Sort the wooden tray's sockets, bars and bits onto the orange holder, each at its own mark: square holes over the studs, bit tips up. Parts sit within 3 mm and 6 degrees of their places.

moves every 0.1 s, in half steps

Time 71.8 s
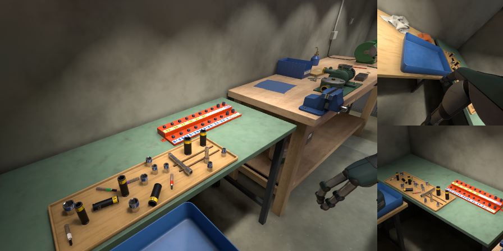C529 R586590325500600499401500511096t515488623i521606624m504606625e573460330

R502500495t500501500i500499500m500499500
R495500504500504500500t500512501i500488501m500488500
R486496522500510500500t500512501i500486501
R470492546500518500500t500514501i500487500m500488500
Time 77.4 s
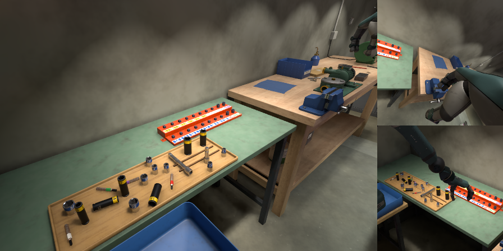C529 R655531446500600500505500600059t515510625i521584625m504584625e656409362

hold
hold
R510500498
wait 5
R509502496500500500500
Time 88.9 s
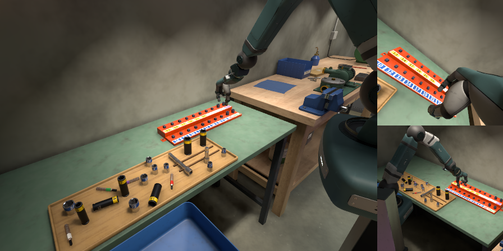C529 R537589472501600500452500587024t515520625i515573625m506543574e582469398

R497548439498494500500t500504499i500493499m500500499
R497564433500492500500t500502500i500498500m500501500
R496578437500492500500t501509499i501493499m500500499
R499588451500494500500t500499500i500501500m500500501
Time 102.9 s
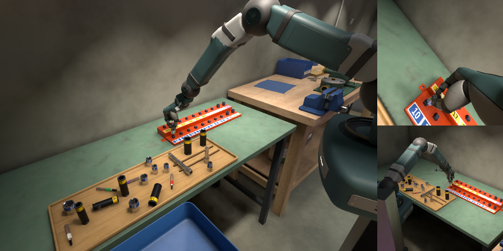C529 R477617461503600501423501563002t515535624i516560625m507545563e548501403

R504512499
Rt502509498
hold
hold
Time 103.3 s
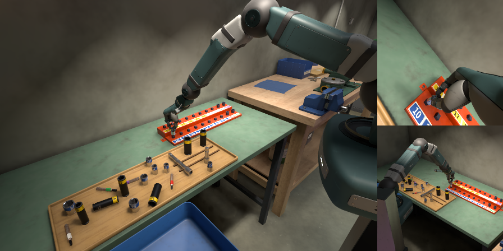C529 R477618461502600502423501563003t515535624i516560625m507545563e548502403

hold
hold
R502500498
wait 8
R505498495
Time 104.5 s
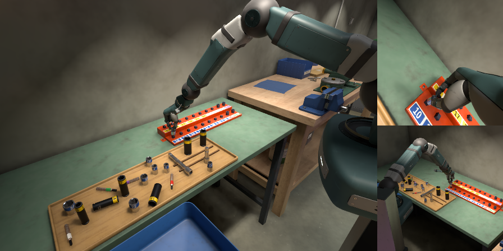C529 R477618461502600502423501563003t515535624i516560625m507545563e548502403

R510498488
R514498479500498500500
R515500476
R512508481500498500500
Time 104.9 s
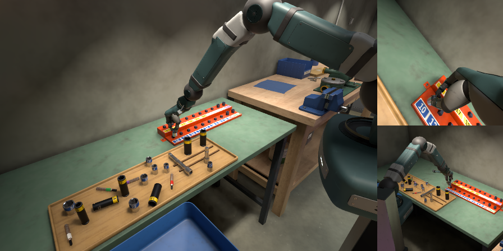C529 R479618457502600502422501563003t515535624i516560625m507545563e549499402

R508518490
R503518495
R503514497
R504508499
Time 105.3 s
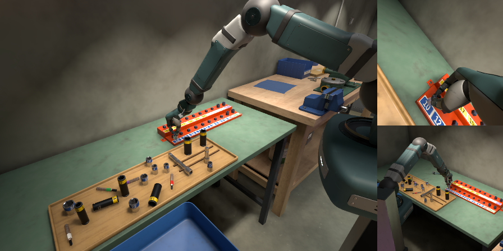C529 R480621456502600502422501562003t515535624i516560625m507545563e548501402

R502506500
hold
hold
hold
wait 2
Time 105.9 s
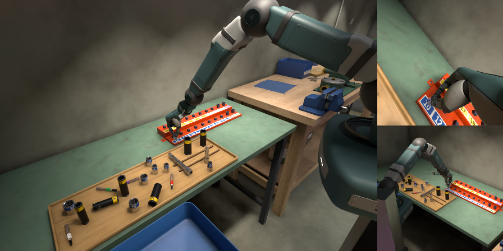C529 R480622456502600502422501562003t515535624i516560625m507545563e548501402

Rt501505499i500495499
Rt501500500i500499500
Rt500498500i500502500
Rt500496500i500504500
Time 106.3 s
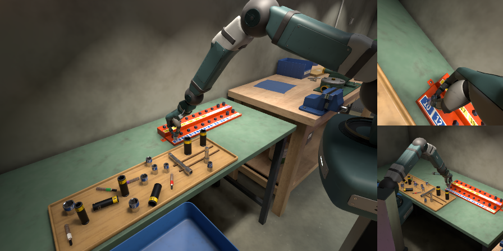C529 R480622456502600502422501562006t516533625i516562626m507545563e548501402

Rt500491499i500508499m500500502
Rt499493500m500497504
Ri499503500m500499506
Rm500500506
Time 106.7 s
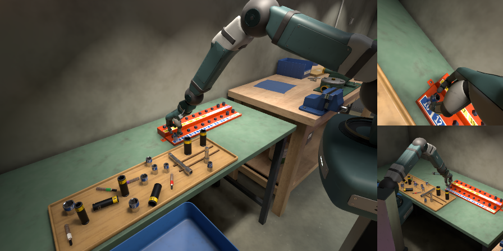C529 R480622456502600502422501562015t515525625i515568625m507543568e548501402

Rm500500506
Rm500500502
R502500500503494497500m500500502
R502502502509486494500m500500502
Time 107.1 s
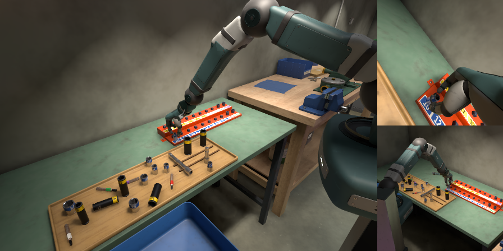C529 R480622456504600503420501560015t515525625i515568626m507543572e548501402

R502502502513480493500
R502502500515478493500m499500502
R501500496515476493500
R501500494514476491500
